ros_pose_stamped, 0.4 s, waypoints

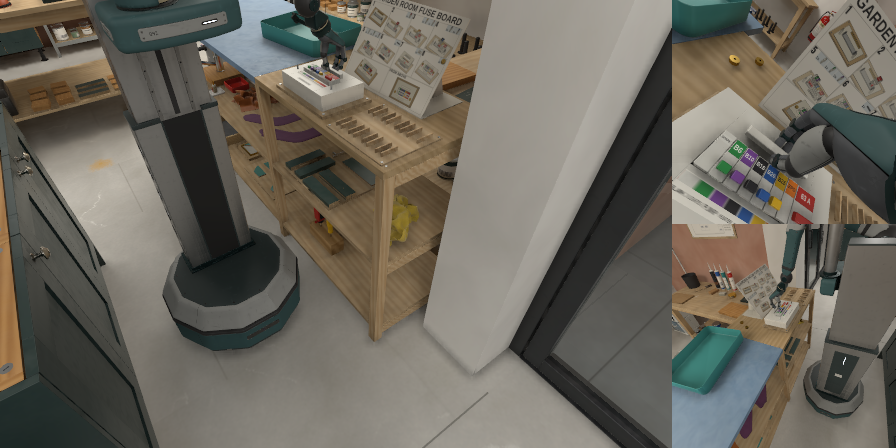R 29 526 943, -3 -13 -99, 1 99 -13, 12, tips 16 35 124, 21 62 125, 5 63 125. Base. Camera 1172 -212 1486, -61 39 -68, 56 83 -3
pose: {position: {x: 0.0286, y: 0.5259, z: 0.9427}, orientation: {x: -0.006, y: -0.998, z: 0.065, w: 0.012}}
gripper: {position: 0.0122}
thumb: {thumb_x: 0.0157, thumb_y: 0.0353, thumb_z: 0.1237}
index: {index_x: 0.0212, index_y: 0.0623, index_z: 0.1249}
middle: {middle_x: 0.0045, middle_y: 0.0627, middle_z: 0.1251}
base: {forward: 0.0000, left: 0.0000, turn_left: 0.000}

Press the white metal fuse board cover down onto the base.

pose: {position: {x: 0.0284, y: 0.5257, z: 0.9855}, orientation: {x: 0.016, y: -1.000, z: -0.001, w: 0.000}}
gripper: {position: 0.0126}
thumb: {thumb_x: 0.0156, thumb_y: 0.0325, thumb_z: 0.1238}
index: {index_x: 0.0212, index_y: 0.0599, index_z: 0.1248}
middle: {middle_x: 0.0044, middle_y: 0.0614, middle_z: 0.1250}
base: {forward: 0.0001, left: 0.0000, turn_left: 0.000}
